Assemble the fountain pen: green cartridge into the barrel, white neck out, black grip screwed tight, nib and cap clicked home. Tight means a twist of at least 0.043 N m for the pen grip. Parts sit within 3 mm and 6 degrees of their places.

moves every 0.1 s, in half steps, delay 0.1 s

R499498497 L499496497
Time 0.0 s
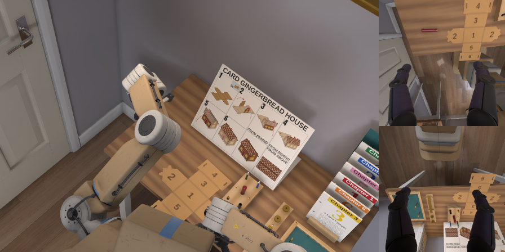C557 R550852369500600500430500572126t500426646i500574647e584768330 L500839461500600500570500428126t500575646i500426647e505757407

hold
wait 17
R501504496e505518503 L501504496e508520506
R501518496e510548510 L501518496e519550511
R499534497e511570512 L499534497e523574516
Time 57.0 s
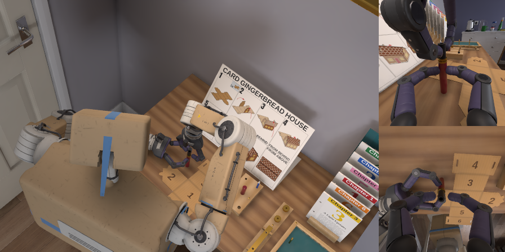C557 R535885467499600500578501438021t500481630i500519630e560784425 L537893467593503463463500407009t500515630i500489630e421863478

R501496498501390498500e496502502
R501496498501390498500e498504503
R500498500502390501500
R498498499502394501500
R499498497503402499500
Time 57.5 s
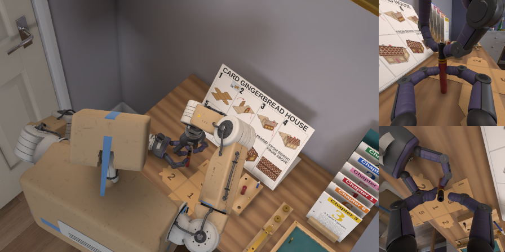C557 R535885467498600500593501537021t500481630i500519630e559784425 L537893467593503463463500407009t500515630i500489630e421863478

R499498497501416498500
R499496497500452500500
hold
hold
hold
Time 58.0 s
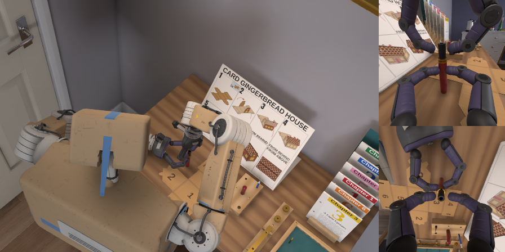C557 R535885467499600500564501577021t500481630i500519630e556781425 L537893467593503463463500407009t500515630i500489630e421863478

Rt500506500i500495500
hold
hold
Rt500501500i500495500
R501498498t500498500i500495500
Ri500495500
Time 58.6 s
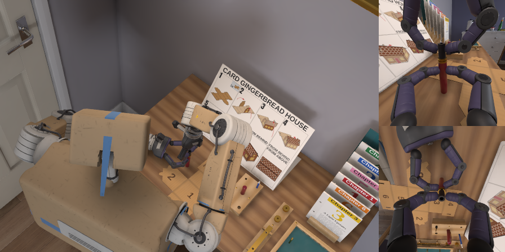C557 R535885467499600500564501577011t500486630i500514630e556781425 L537893467593503463463500407009t500515630i500489630e421863478

Rt500499500i500499500
Rt500504498i500497498
Rt500507496i500493495
Rt500509495i500490493
Rt500507496i500490494
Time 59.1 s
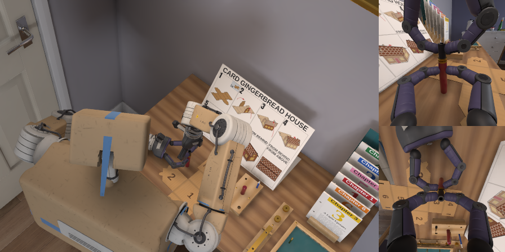C557 R535885467499600500564501577008t500486629i500511630e556781425 L537893467593503463463500407009t500515630i500489630e421863478

Rt500507497i500489494
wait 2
R499498497500518500500
R499498497500552500500
R501498496500582500500
R502498497499598502500
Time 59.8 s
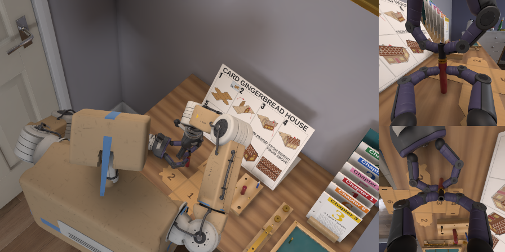C557 R535885467499600500577501563007t500487629i500511630e557782425 L537893467593503463463500407009t500515630i500489630e421863478

R502498497499606502500
R501498496498610499500
R499498497497610501500
R499498497497610501500
R499498497497608501500
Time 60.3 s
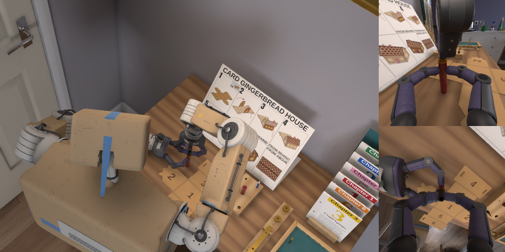C557 R535885467498600500595502468007t500487629i500511630e562788425 L537893467593503463463500407009t500515630i500489630e421863478

R499498497500612500500
R498498496500610500500
R498498496497610501500
R499498497497608501500
R499498497497612501500e502508501
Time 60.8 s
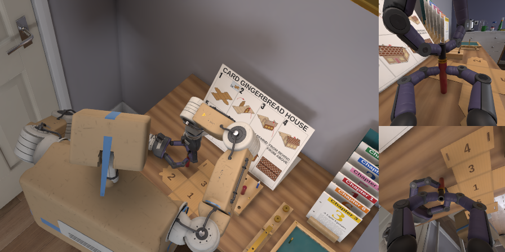C557 R535885467498600500521501402007t500487629i500511630e566795426 L537893467593503463463500407009t500515630i500489630e421863478

R499498497500612500500
R497498498500610500500e496504502
R498498499497610501500e496500502
R498498499497612501500e496500502
R499498497499608502500e497498501
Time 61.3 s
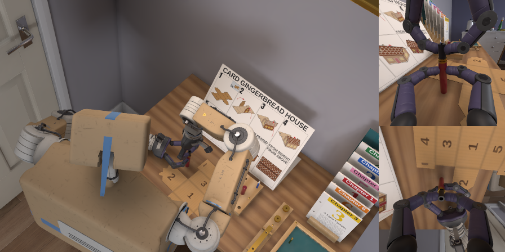C557 R535886467498600500424499435007t500487629i500511630e566796426 L537893467593503463463500407009t500515630i500489630e421863478

R499498497499610502500e500502500
R501498498499612502500e496504502
R501498498497612501500e496502502
R501498498497610501500e496500502
R501498498499612502500e500500500
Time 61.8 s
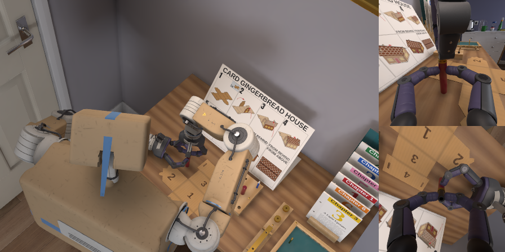C557 R535886467498600501405498533007t500487629i500511630e566796426 L537893467593503463463500407009t500515630i500489630e421863478

R501498498500612500500e499506502
R501498498498608499500e496502502
R499498497499604502500e496504502
R499498497499594502500
R501498498499566502500
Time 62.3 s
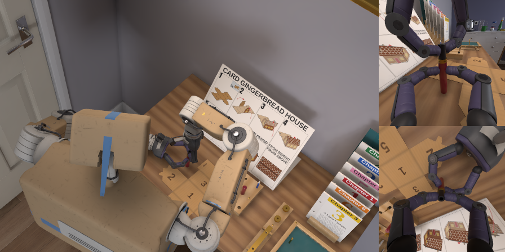C557 R535886467499600501481499598007t500487629i500511630e566796427 L537893467593503463463500407009t500515630i500489630e421863478

R501498498500528500500
hold
hold
Rt500505497i500491495
Rt500502499i500497498
Rt500499500i500501500
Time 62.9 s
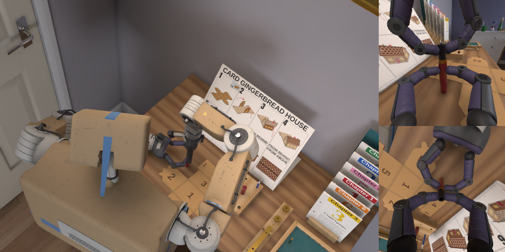C557 R535886467499600501510500599008t500486629i500511630e567798427 L537893467593503463463500407009t500515630i500489630e421863478

Rt500497500i500503500
Rt500495500i500505500
Rt500494501i500507500
Rt500496500
Rt500499500
R499498497500496500500i500501500
R499498497500470500500
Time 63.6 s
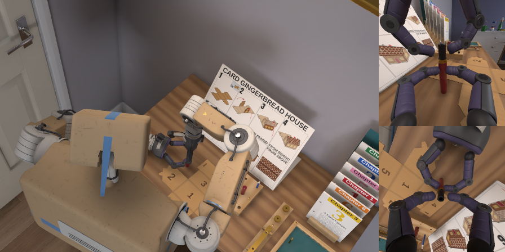C557 R535886467499600501510500600022t500480630i500518630e566798427 L537893467593503463463500407009t500515630i500489630e421863478

R499496497503440499500e493486500 Lt500487492
R499496497503420499500
R499496497501408498500
R501498496500404500500
R499498497502406501500e489478498
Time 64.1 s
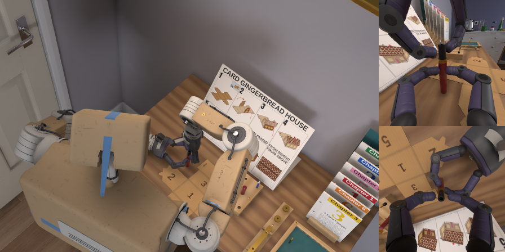C557 R535886467499600501454499589021t500481630i500519630e565795426 L537893467593503463463500407009t500514629i500489630e421863478

R499498497503406499500
R501496496503406499500
R501496496500404500500
R499498497501404498500
R499498497503416499500
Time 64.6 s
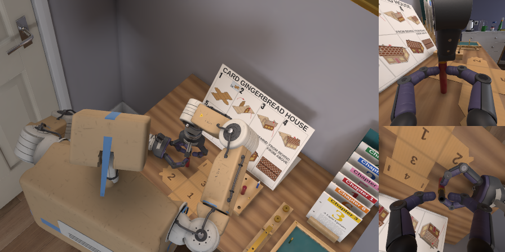C557 R535886467498600500402498517021t500481630i500519630e563789426 L537893467593503463463500407009t500514629i500489630e421863478

R501496496502430501500e488486499
R501498496500460500500
R499498497
hold
R501496498500500500500
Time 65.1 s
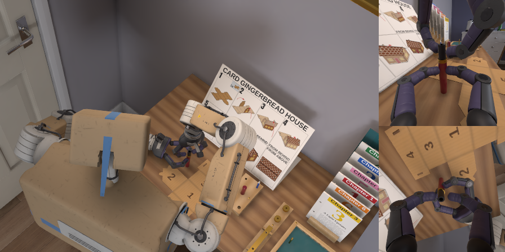C557 R535886467498600500406498467021t500481630i500519630e560786425 L537893467593503463463500407009t500514629i500489630e421863478

hold
hold
Rt500505500i500495500
hold
hold
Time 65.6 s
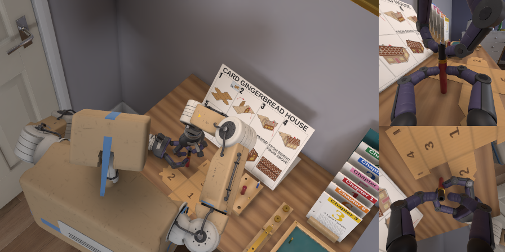C557 R535886467498600500406498467017t500483630i500517630e560786425 L537893467593503463463500407009t500514629i500489630e421863478

Rt500503500i500495500
Ri500495500
Rt500498500
Rt500500499i500498499
Rt500505497i500492495
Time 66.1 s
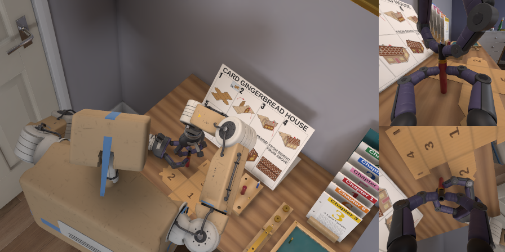C557 R535886467498600500406498467010t500485630i500512631e560786425 L537893467593503463463500407009t500514629i500489630e421863478

Rt500510495i500488492
Ri500487491
R499498497t500510495i500486492
Ri500485492
hold
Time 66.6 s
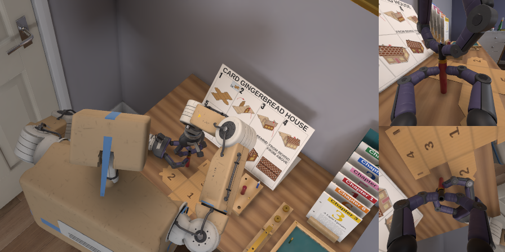C557 R535886467498600500406498467007t500487629i500511630e560786425 L537893467593503463463500407009t500514629i500489630e421863478

Ri500485491
R499498497500506500500
R501500498500530500500
R501500498500558500500
R499498497500580500500
R499498497500592500500e508516503
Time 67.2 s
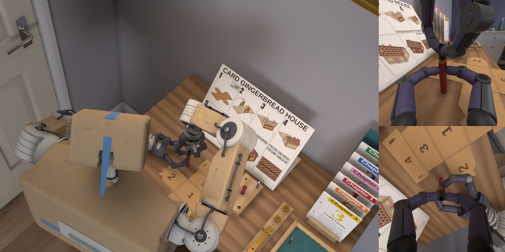C557 R535886467498600500401498489007t500487629i500511630e562787425 L537893467593503463463500407009t500514629i500489630e421863478

R501500498499596502500
R501500498499596502500
R501498498497594501500
R501498498497596501500
R501500498500596500500
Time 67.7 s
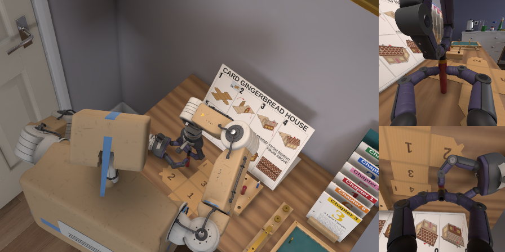C557 R535886467498600500430498571007t500487629i500511630e565793426 L537893467593503463463500407009t500514629i500489630e421863478

R501500498500594500500e503514502
R501498498500586500500
R499498497498570499500
R499498497499542502500
hold
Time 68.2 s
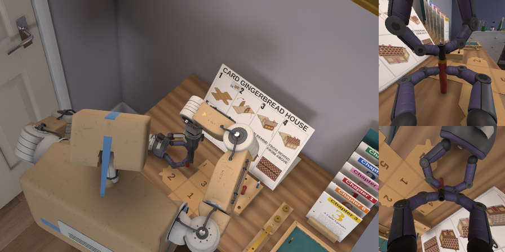C557 R535886467499600501504499600007t500487629i500511630e566797427 L537893467593503463463500407008t500514629i500489630e421863478

R502498497500502500500
hold
Rt500507496i500488493
Rt500502499i500496498
Rt500499500i500501500
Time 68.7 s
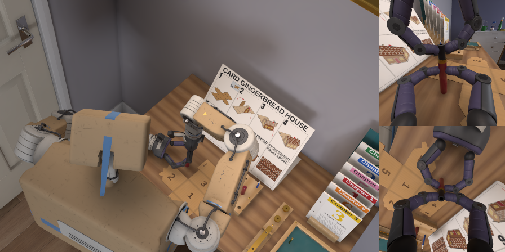C557 R535886467498600501510500599007t500487629i500511630e566798427 L537893467593503463463500407008t500514629i500489630e421863478

Rt500497500i500503500
Rt500495500i500505500
Rt500494500i500507500
Rt500497500i500505500
hold
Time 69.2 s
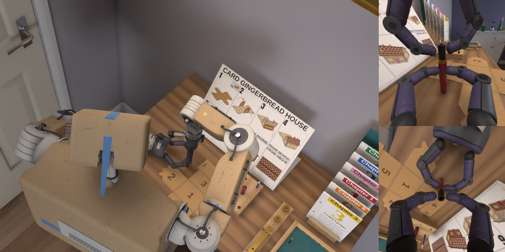C557 R535886467498600500510500599019t500481630i500516630e566798427 L537893467593503463463500407008t500514629i500489630e421863478

R499498497
hold
R499496497
R499486497
R499472497e495478497
R501456496500498500500e497460491
R507450490500490500500e502458487
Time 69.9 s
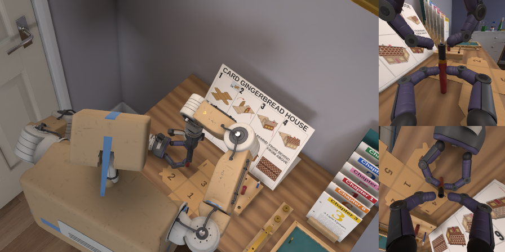C557 R535882467499600501510500600020t500481630i500518630e566795426 L537893467593503463463500407008t500514629i500489630e421863478

R521466476500460500500
R536490462500426500500
R547502452500406500500 Lt500488494
R550504449500400500500
R548504448500400500500
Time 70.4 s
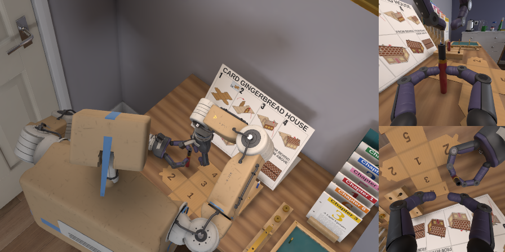C557 R544877459498600501453499588020t500481630i500518630e574787419 L537893467593503463463500407008t500514629i500489630e421863478

R551504447501396498500
R548506448501396498500
R547504450498400499500
R550504449498398499500e530484460
R551504447501396498500
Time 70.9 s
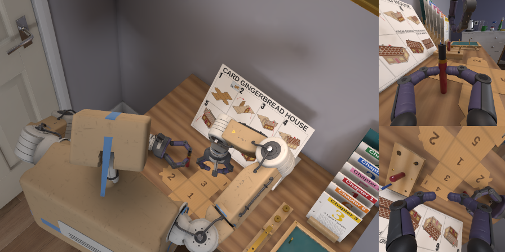C557 R557879445499600500401499511020t500481630i500518630e586784408 L537893467593503463463500407009t500514629i500489630e421863478

R549504446501396498500
R547506450499400497500
R542516456498408499500e535522463
R534532465498426499500e535540473
R519554476501458498500
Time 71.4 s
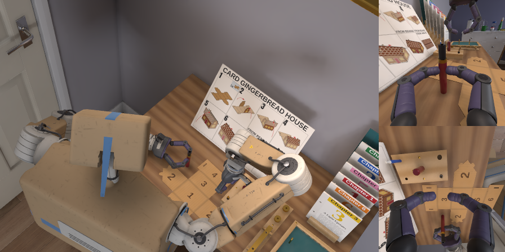C557 R570883433499600500430499428020t500481630i500518630e596783395 L537893467593503463463500407009t500514629i500489630e421863478

R506568492501484498500
R498564499e508560520
R498552499e508554513
R499538497
R498526499
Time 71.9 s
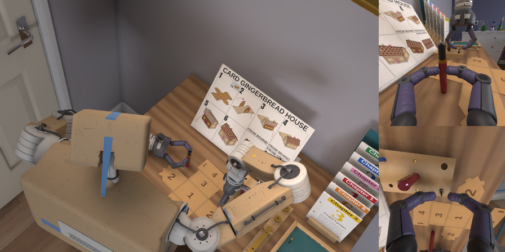C557 R572899431500600500440499420020t500481630i500518630e600798397 L537893467593503463463500407009t500514629i500489630e421863478

R497512498
hold
hold
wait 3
R497496501
hold
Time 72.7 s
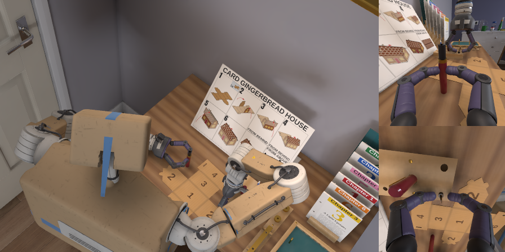C557 R572902431500600500440500420020t500481630i500518630e601800397 L537893467593503463463500407009t500514629i500489630e421863478

R497498501
hold
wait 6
Rt500506500i500496500
R498496499
Ri500495500
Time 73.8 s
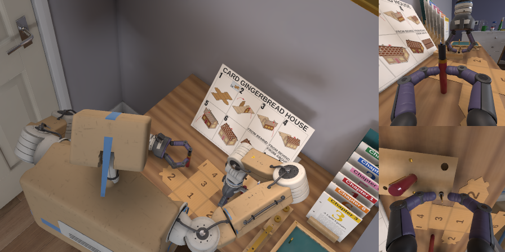C557 R572902431500600500440500420019t500482630i500518630e600800398 L537893467593503463463500407009t500514629i500489630e421863478

R499496497t500503500i500495500
Ri500495500
Rt500502500i500495500
Rt500503500i500495500
Rt500499500i500495500
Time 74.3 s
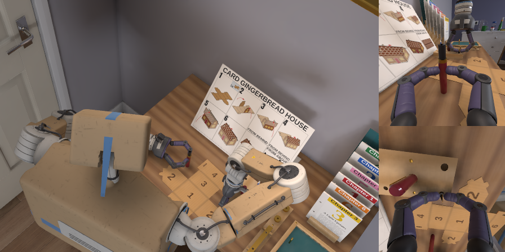C557 R572902431500600500440500420006t500488630i500511630e601800397 L537893467593503463463500407009t500514629i500489630e421863478

Rt500502498i500495497
hold
Rt500505498i500496497
Ri500495497
Ri500494497
Rt500505498i500493496
hold
Rt500506497i500491495
hold
Rt500507496i500489494
R497496498
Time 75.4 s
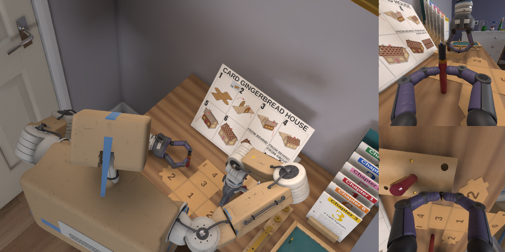C557 R572902431500600500440500420004t500488630i500509630e601800397 L537893467593503463463500407009t500514629i500489630e421863478

R497486498t500508496i500488493
R498472499
R498448499t500509494i500486491
R497426501
R497410501t500510494i500484490
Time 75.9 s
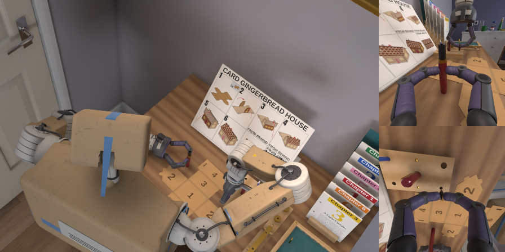C557 R572894431500600500440500420004t500489630i500509631e601796396 L537893467593503463463500407009t500514629i500489630e421863478

R493400503497502501500e488438482
R475422522497512501500e472448512
R453454543498524499500
R440480559500534500500t500511493i500484489
R431494564499538502500
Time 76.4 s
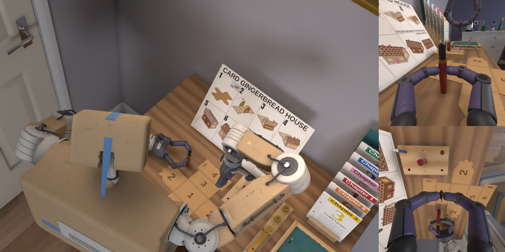C557 R565875437500600500430500428004t500489630i500509631e595783396 L537893467593503463463500407009t500514629i500489630e421863478

R428498567499538502500
R428500567502538501500
R430500566502538501500
R430500566502538501500
R435500560502534501500
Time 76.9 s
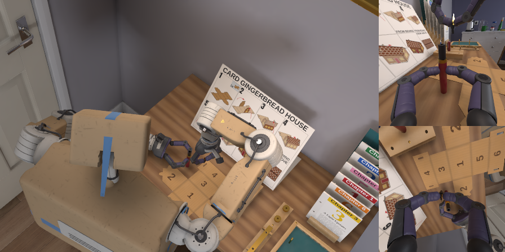C557 R546875456499600499409499458004t500489630i500509631e579785415 L537893467593503463463500407009t500514629i500489630e421863478

R441500554503530499500
R461504536503520499500e452510528
R481508516502510501500e477506513
R495504504
R498500499
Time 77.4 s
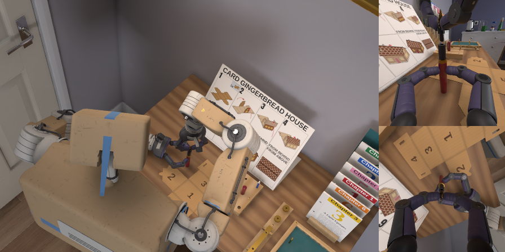C557 R535877467499600499403499477004t500489630i500509631e565788425 L537893467593503463463500407009t500514629i500489630e421863478

R501498498503500499500
hold
hold
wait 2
R501498496
R502498494
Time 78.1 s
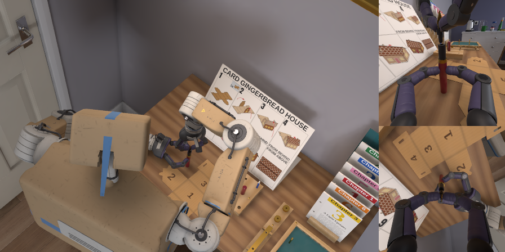C557 R535877467499600501403499477004t500489631i500509631e565788425 L537893467593503463463500407009t500514629i500489630e421863478

hold
hold
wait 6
R499500497501500496500
R498500496500500493500
R497500498499500494500
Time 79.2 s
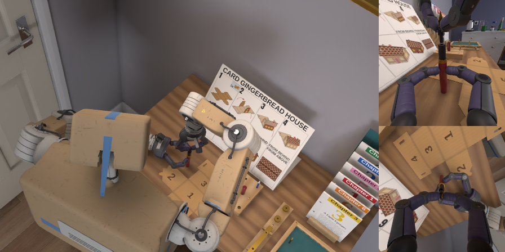C557 R535877467500600501403500477004t500489631i500509631e565788425 L537893467593503463463500407009t500514629i500489630e421863478

R498502499
R499504497
R501504496
R501506496
R501510498
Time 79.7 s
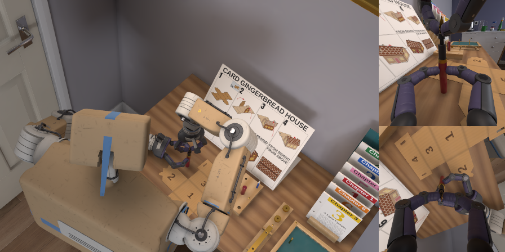C557 R535878467502600500403502477004t500489631i500509631e563789426 L537893467593503463463500407009t500514629i500489630e421863478

R501514498
R499514497
R499514497
R501516496
R501514496500500500500
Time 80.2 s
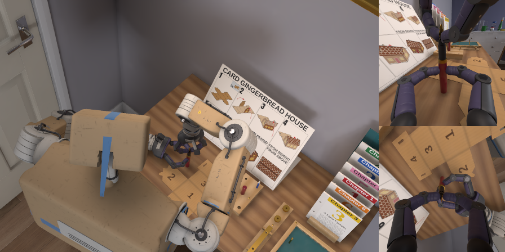C557 R535881467503600501403503477004t500489630i500510630e563791426 L537893467593503463463500407009t500514629i500489630e421863478

R501512496
R501504496
R501496496
R501492496
R499490497
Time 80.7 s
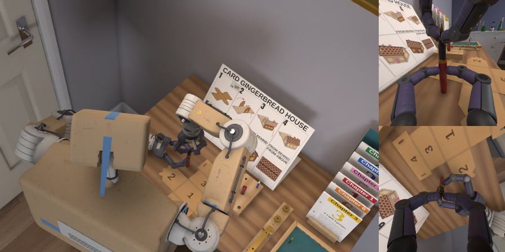C557 R535881467503600501403503477004t500489630i500509630e563790426 L537893467593503463463500407009t500515629i500489630e421863478

hold
hold
hold
Rt500506496i500491495
Rt500500499i500499500
Rt500498500i500502500
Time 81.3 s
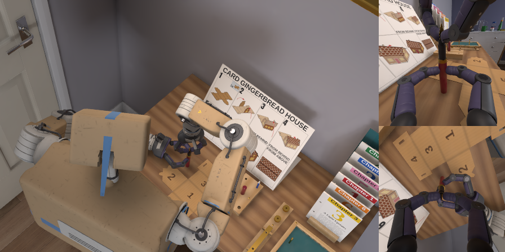C557 R535880467503600500403503477004t500489631i500509631e563790426 L537893467593503463463500407009t500514629i500489630e421863478

Rt500495500i500505500
Rt500490500i500511499
Rt500490500i500511499
Rt500494500
Rt500498499
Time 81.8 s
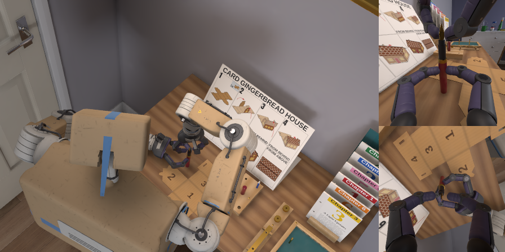C557 R535880467503600500403503477023t500479631i500519630e563790426 L537893467593503463463500407009t500514629i500489630e421863478

hold
hold
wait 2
R501490496
R501480496
R499466497e493474493
